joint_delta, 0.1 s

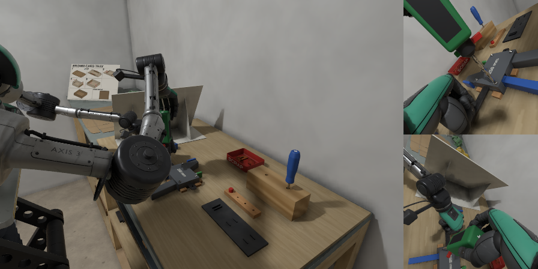R joints 64 16 -55 98 53 -82 11, 477 76 234, 4 -3 -100, 59 81 0, 36, tips 20 21 124, 21 72 126, 4 72 126, -14 68 120, -27 66 109. L joints 32 50 -50 102 51 -33 4, 517 132 41, 22 -17 -96, -76 59 -28, 0, tips 21 -44 80, 17 -50 125, 7 -43 74, -10 -40 66, -23 -38 59. Torso joints 339. Base. Camera 190 -629 508, 49 77 -40, 84 -53 0

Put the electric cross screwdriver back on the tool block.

R506499506495517498478485t508535487i499479494m500488496r500498499l500500500 L499497496494498499498500t500500501i499495500m500500500r500500500l500500500 B500500500
